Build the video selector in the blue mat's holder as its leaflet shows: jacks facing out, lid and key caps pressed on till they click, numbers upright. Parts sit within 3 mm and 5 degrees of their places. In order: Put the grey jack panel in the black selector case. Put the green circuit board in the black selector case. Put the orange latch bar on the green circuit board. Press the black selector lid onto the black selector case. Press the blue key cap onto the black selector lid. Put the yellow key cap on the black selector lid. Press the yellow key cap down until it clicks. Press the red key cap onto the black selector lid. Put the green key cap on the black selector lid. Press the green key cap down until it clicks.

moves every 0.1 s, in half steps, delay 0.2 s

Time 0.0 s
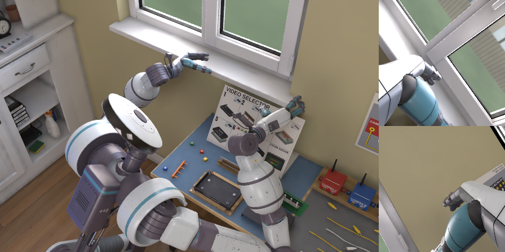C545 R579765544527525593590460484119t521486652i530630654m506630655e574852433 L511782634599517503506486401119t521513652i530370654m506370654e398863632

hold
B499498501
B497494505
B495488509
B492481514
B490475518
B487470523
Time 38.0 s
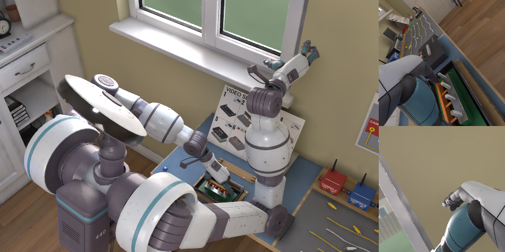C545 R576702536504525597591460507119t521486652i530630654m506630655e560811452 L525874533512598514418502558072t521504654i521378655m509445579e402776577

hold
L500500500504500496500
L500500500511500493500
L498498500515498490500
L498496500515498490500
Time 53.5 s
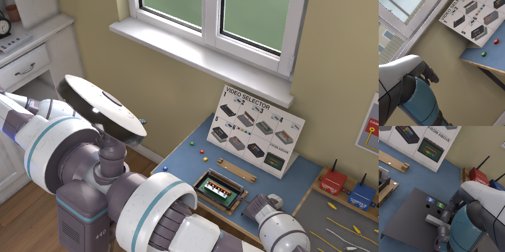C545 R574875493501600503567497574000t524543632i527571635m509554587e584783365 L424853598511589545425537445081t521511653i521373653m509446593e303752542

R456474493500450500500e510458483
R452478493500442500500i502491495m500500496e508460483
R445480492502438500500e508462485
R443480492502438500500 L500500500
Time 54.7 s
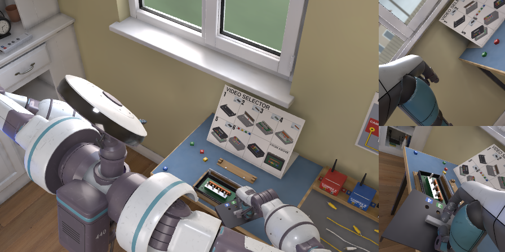C545 R544860490500600504462497592000t524544633i528571636m509555579e590766365 L424853598511589545425537445081t521511653i521373653m509446593e303752542

R451484507498438502500
R459490522498438502500
R470494537498438502500
R479496548498436500500
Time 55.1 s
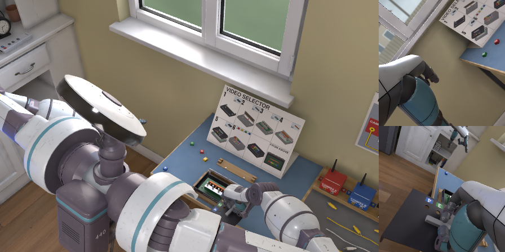C545 R534857490499600503427497568000t524544633i528571636m509555579e593766375 L424853598511589545425537445081t521511653i521373653m509446593e303752541

R484498557498436500500
R487498561498436500500e501522623
R487500561498438500500e494518626
R487498561498438500500e489516625
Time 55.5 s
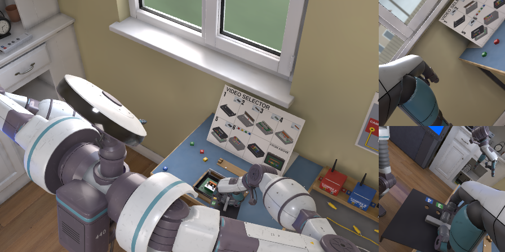C545 R530856499498600503405498531000t524544633i528571636m509555579e594771396 L424853598511589545425537445081t521511653i521373653m509446593e303752542

R487498561500438498500e481516625
R487500561500436498500e476512626
R485500561498436498500e470508628
R485498561498438498500e464504625
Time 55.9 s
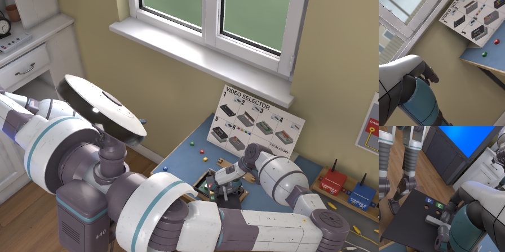C545 R528856511498600502401498489000t524544633i528571636m509555579e591774420 L424853598511589545425537445081t521511653i521373653m509446593e303752542

R487498561498438498500e459500620
R488500553500442496500e458498608
R489502543500446496500e462496594
R492504533500454496500e466496577
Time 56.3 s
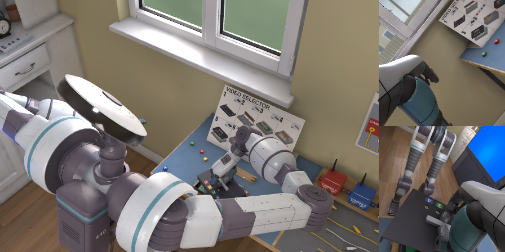C545 R526856523497600501414498448000t524544633i528571636m509555579e585775443 L424853598511589545425537445081t521511653i521373653m509446593e303752542

R495510532498464498500e467500563
R495520526498478498500e473504545
R496534518
R497532510500498498500
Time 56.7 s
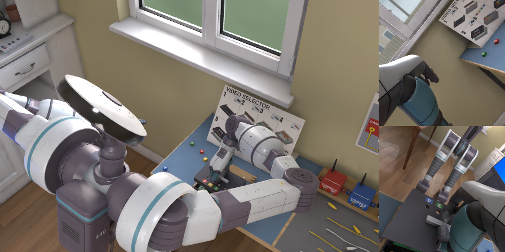C545 R525858530498600500433499426000t524544633i528571636m509555579e579775455 L424853598511589545425537445081t521511653i521373653m509446593e303752542

R499516506
hold
R500500498
hold
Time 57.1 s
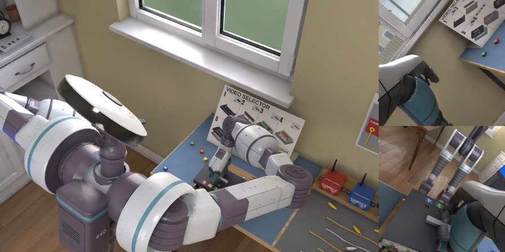C545 R524863532499600500434499425000t524544633i528571636m509555579e577777457 L424853598511589545425537445081t521511653i521373653m509446593e303752542

hold
R502502500496502502500
R502504500492502503500
R502506500490504503500t502508497i501490494m500501500
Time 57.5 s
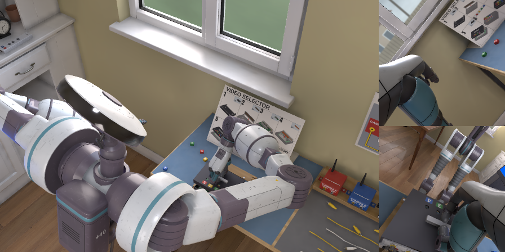C545 R524863532499600500434500425000t524544633i528571636m509555579e577777457 L424853598511589545425537445081t521511653i521373653m509446593e303752542

R502506500490504503500
R500508500
R500510500
R500512500
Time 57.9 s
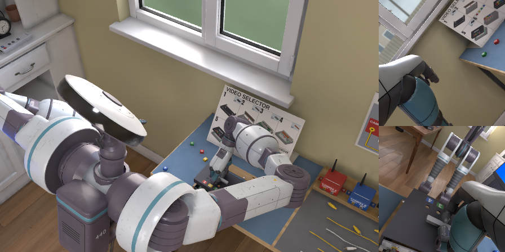C545 R525864531497600493432493427000t524544633i527571635m509556579e575779459 L424853598511589545425537445081t521511653i521373653m509446593e303752542

R500512500
R500512500
R502510500
R502510500
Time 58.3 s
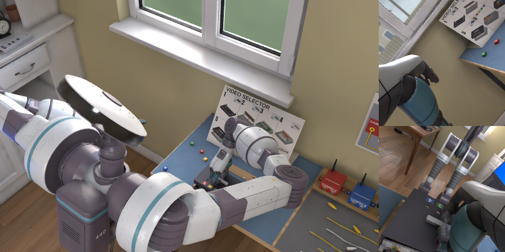C545 R525866531496600493433493427000t524544633i527571635m509556579e574780459 L424853598511589545425537445081t521511653i521373653m509446593e303752542

R500512500
R500512498
R500512498
R500512500
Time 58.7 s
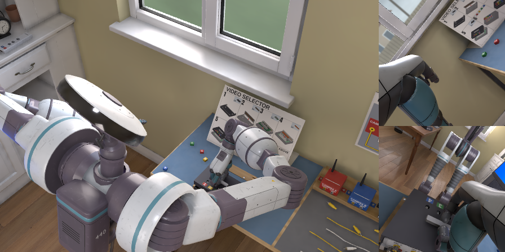C545 R525869531496600493433493427000t524544633i527571635m509556579e574782459 L424853598511589545425537445081t521511653i521373653m509446593e303752542

R500512500e495500506
hold
hold
hold
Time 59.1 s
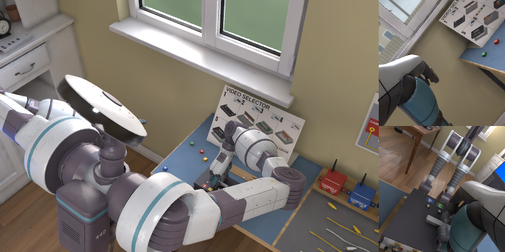C545 R525871531497600493433493427000t524544633i527571635m509556579e573782460 L424853598511589545425537445081t521511653i521373653m509446593e303752541

hold
hold
R500508500
R500514500
R500518498
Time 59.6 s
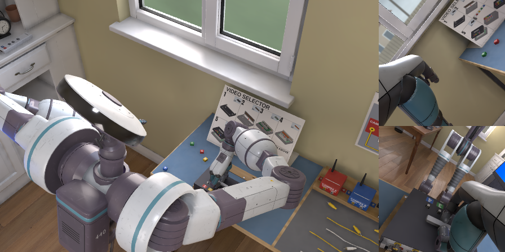C545 R525871531497600493433493426000t524544633i527571635m509556579e573782460 L424853598511589545425537445081t521511653i521373653m509446593e303752541

R500524498
R500528498
R500528500t502509497i502491496
R500528498
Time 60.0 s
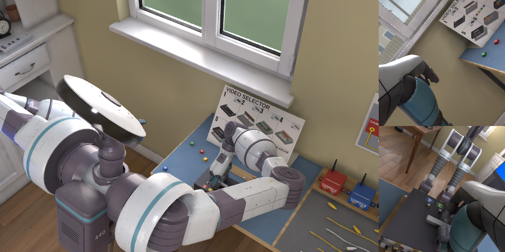C545 R525872531497600494432493427000t524543632i527571634m509556579e573782460 L423853598511589545425537445081t521511653i521373653m509446593e303752541

hold
hold
hold
hold
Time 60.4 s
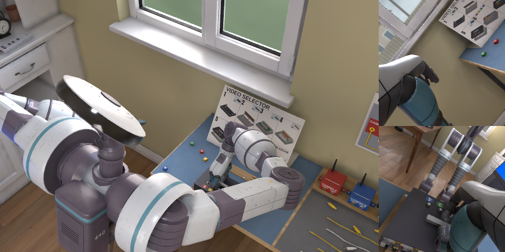C545 R525872531497600494432494427000t524543631i528571634m509556579e573783460 L423853597511589545425537445081t521511653i521373653m509446593e303752541

R500522498t500505499i500495499
R500518498t500501500i500499500
R500514498t500499500i500501500
R500510498
R500506498t500498501i500502501
R500504498i500502501
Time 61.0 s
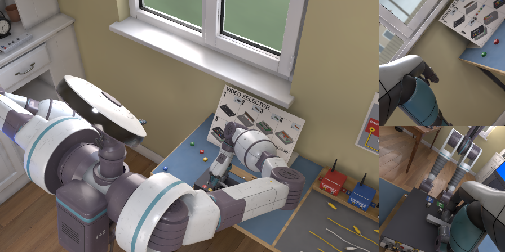C545 R525872531497600494432493427000t524543630i528572633m509556579e573783460 L424853598511589545425537445081t521511653i521373653m509446593e303752542

R500502498t500497501i499503501
R500500500t500496502
R500500500i500503501
R500496502
R494480503t501498501i501500500
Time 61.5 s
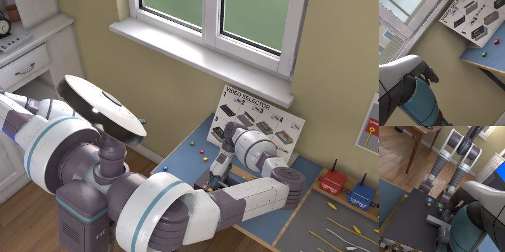C545 R525872531497600493433493427004t524541631i527574634m509556579e573783460 L424853598511589545425537445081t521511653i521373653m509446593e303752542

R481464510502500500500i499500500m500500501e505480509
R451466523514498500500t500500501i499501501m500499506e501480512
R422482536524494499500i499502501m500500507e492492517
R397494545532492497500m500500507e481504526
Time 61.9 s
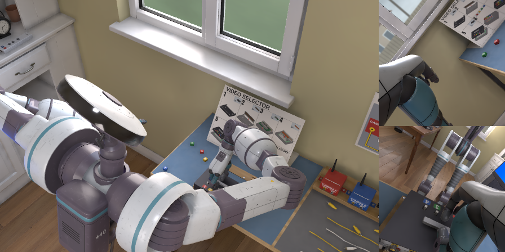C545 R523867533497600495432494426007t525539632i527575634m509556579e574780461 L424853598511589545425537445081t521511653i521373653m509446593e303752542

R386500552532490499500m500500507e470510535
R381504556526490503500t500500501m500499506e455516547
R379512557515488506500m500499505e437522562
R381526558497488510500e411532581
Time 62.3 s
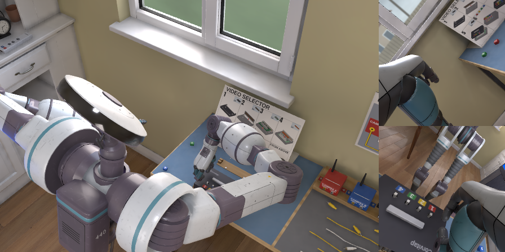C545 R503866543498599515437511423007t524539633i527577635m509555589e568781468 L424853598511589545425537445081t521511653i521373653m509446593e303752542

R385532556481488512500e383538592
R394534553472488513500e370538591
R403532546474488513500e367534580
R420532538477490512500e376528565
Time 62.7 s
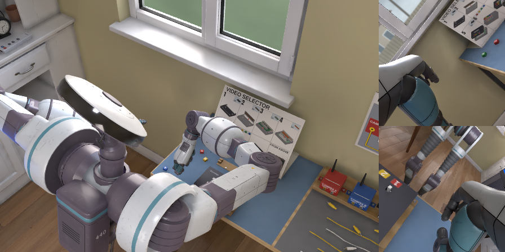C545 R479870555491599509443502418007t524539633i527577635m509554592e547788486 L424853598511589545425537445081t521511653i521373653m509446593e303752542

R438526530481492508500
R460530520489494505500
R475534509
R489524505
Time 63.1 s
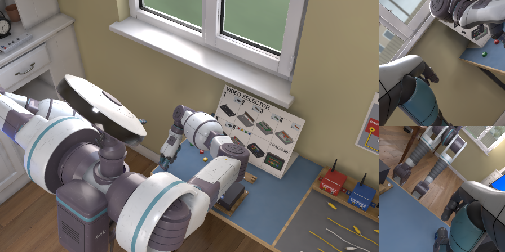C545 R464876562482598492449484415007t524539633i527577635m509554592e525793497 L424853598511589545425537445081t521511653i521373653m509446593e303752542

hold
hold
hold
hold
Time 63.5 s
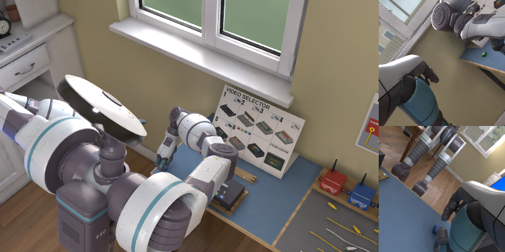C545 R462880563482598492450484415007t524539633i527577635m509554592e522794498 L424853598511589545425537445081t521511653i521373653m509446593e303752542

R498514500t500498500i499503500
R498524500
R498528500
R500520502t500499500
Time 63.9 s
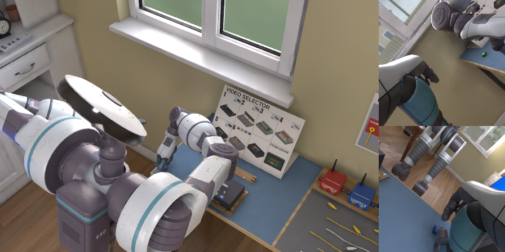C545 R462881563482598492450484415008t524538633i526579635m509554592e521795498 L424853598511589545425537445081t521511653i521373653m509446593e303752542

R500512500
hold
hold
hold
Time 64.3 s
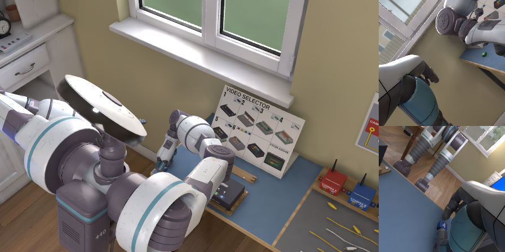C545 R462885563482598492450484415010t524537633i526580635m509554592e519796498 L424853598511589545425537445081t521511653i521373653m509446593e303752542

Rt500504500i501497500
Rt500505500i501495500
Rt500505500
Ri500495500
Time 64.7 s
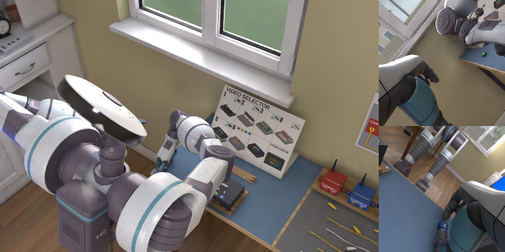C545 R462885563482598492450485415007t524539633i527578635m509554592e519796497 L424853598511589545425537445081t521511653i521373653m509446593e303752542

Rt500502500i500495500
Rt500499499i500499499
Rt501503497i501496497m500500497
Rt501507496i502493496m500499496
R502488500t501508496
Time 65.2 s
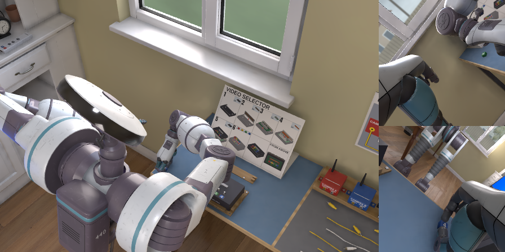C545 R462885563482598492450485415004t524540633i527574635m509554592e519796497 L424853598511589545425537445081t521511653i521373653m509446593e303752542

R504466498t501509497i501492497m500500496e522482500
R511454495500508500500m500500496e547478491
R519458488502520500500i501492497m500500496
R528472481504536502500t501509496m500500496
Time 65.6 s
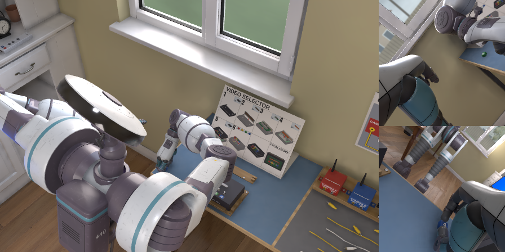C545 R462881563483598493450485415002t524541633i527573634m509554587e524793497 L424853598511589545425537445081t521511653i521373653m509446593e303752542

R537478478507550507500m500500496
R541480474507558507500e621516406
R545484471507562507500m500501497e618516396
R545480471509562507500e610512391
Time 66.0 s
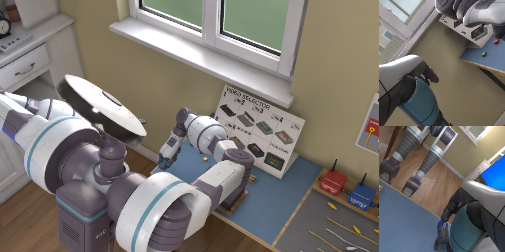C545 R468875560481598502429487430002t524542633i527573635m509554582e544795483 L424853598511589545425537445081t521511653i521373653m509446593e303752542

R546482469509562509500e601514384
R544482468509560509500m500501498e591510383
R545484471509560507500
R545484471509562507500
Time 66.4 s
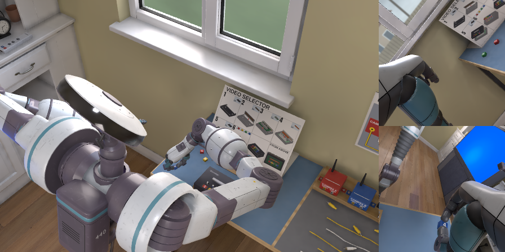C545 R476871554481597516407488465002t524542633i527573635m509555580e564797462 L424853598511589545425537445081t521511653i521373653m509446593e303752542

R543482470509562507500
R544482468509562507500
R543482470509560507500e553484399
R543486470510560505500e543486404
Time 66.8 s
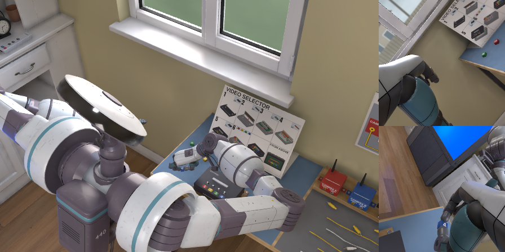C545 R485867549488595528401486504002t524542633i527573635m509556578e576796440 L424853598511589545425537445081t521511653i521373653m509446593e303752542

R539486472510556505500e528502406
R535486472510556505500e509532398
R535488472507558507500e487562392
R539490472503560506500e470580390
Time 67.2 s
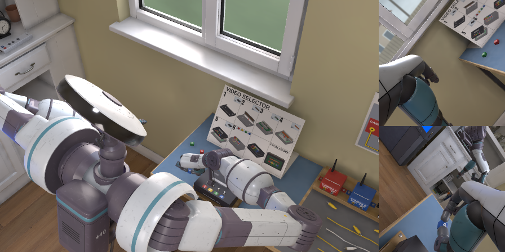C545 R494864544498593537411481542002t524542633i527573635m509556578e582796421 L424853598511589545425537445081t521511653i521373653m509446593e303752542

R543494472501560506500
R543496472499562506500
R543498472497562508500
R543498474497562508500
